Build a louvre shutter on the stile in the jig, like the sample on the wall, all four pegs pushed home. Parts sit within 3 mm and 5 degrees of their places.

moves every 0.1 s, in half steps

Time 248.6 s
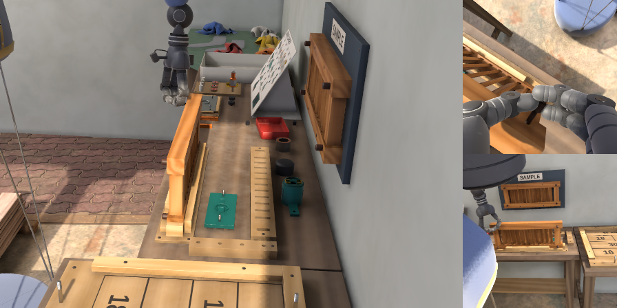C524 R464639636495598483455513588000t500487659i515500656m485513660e444489564

hold
Rt500509495i500498499m500486492
Rt500503499i500499500m500495498
Rt500499500i500501500m500501500
Rt500498500i500502500m500502500
Rt500497500i500504500m500503500
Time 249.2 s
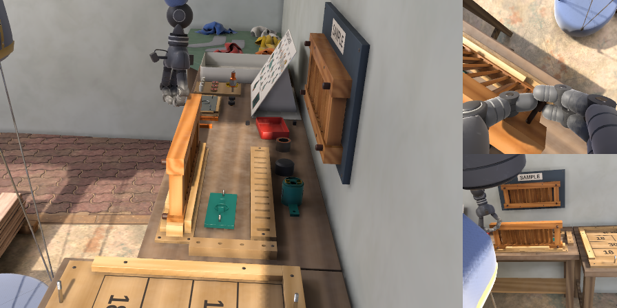C524 R464638636495598483455513588000t500485659i515501656m485515661e444489564

Rt500496499i500505500m500504499
Rt500488500i500519502m500511499
Rt500491500i500519503m500508499
Ri500516503
Rt500498501i500508502
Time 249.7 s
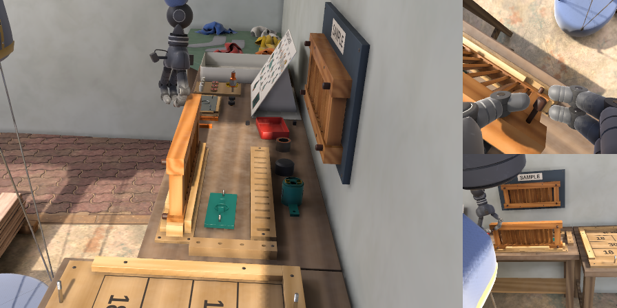C524 R464638636495598483455513588026t500475659i515521659m485524660e444489564

hold
Rt500499500
Ri500501501
Rt500500499
R497498503
R494498502
R493498501
R490498501502504496500
